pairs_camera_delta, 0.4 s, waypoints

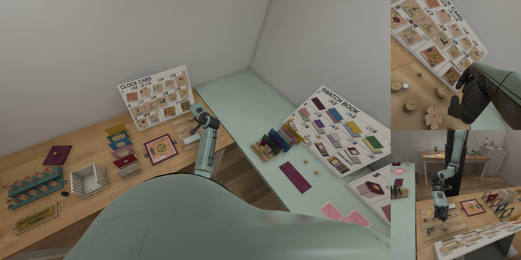R -1 -92 989, -2 16 99, -45 -88 14, 10, tips 22 36 129, 24 77 131, 8 53 89, -13 48 79. Base. Camera 832, 0 -56 -83

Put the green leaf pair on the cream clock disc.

position x=+39 y=-21 z=+43 rotation rx=-19.8 ry=-0.2 rz=-1.5 grip=+1 thumb thumb_x=+0 thumb_y=+0 thumb_z=+0 index index_x=+0 index_y=+0 index_z=+0 middle middle_x=+0 middle_y=+0 middle_z=+0 ring ring_x=+0 ring_y=+0 ring_z=+0
